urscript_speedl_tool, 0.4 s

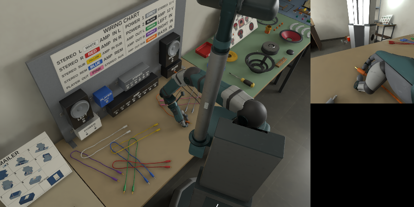R 200 1328 948, 65 75 -4, -6 0 -100, 11, tips 18 28 107, 17 66 108, 6 43 74. Base. Camera 1326, 0 77 64, 100 0 0

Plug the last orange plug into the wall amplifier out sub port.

speedl(in_tool([0.000, 0.000, 0.000, 0.00, 0.00, 0.00]), a=5)
rq_move(245)
set_thumb([0.002, 0.014, 0.000])
set_index([0.003, -0.018, -0.001])
set_middle([0.000, 0.000, 0.000])
set_base([0.000, 0.000, 0.000])
